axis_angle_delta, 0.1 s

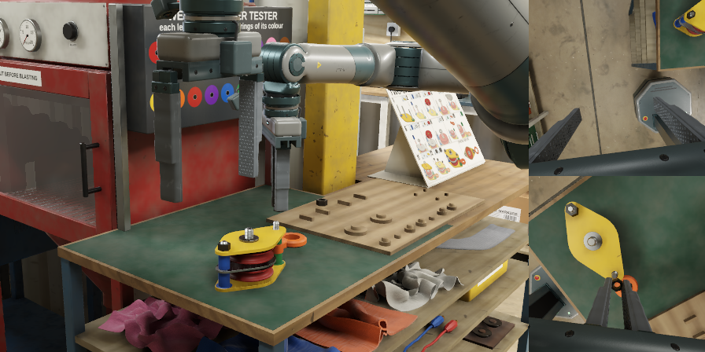R 586 15 124, 0 -1 -100, 72 -69 1, 18. L 409 419 282, 0 0 -100, 0 -100 0, 128. Base. Camera -68 985 474, 56 -79 -25, -81 -58 2

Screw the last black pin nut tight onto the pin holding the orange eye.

right position: 0.2 1.2 -0.5; rotation: 0.08 -0.09 0.99 3.5; gripper: 0.9
left position: 0.0 -0.1 0.0; rotation: 0.60 -0.79 -0.10 0.1
base: 0.0 0.0 0.0
